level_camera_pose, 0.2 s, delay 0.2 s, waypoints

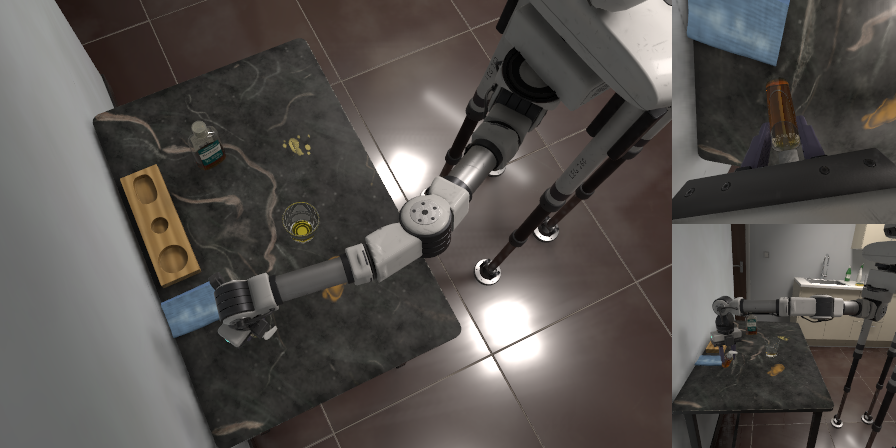R -151 1261 225, 2 100 -1, 59 0 81, 35. Base. Camera 2102, 2 94 34, 100 -2 0
R462815306502600499559500581035 B500500500

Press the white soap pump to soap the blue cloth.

R465814308526594480562499578025 B500501500
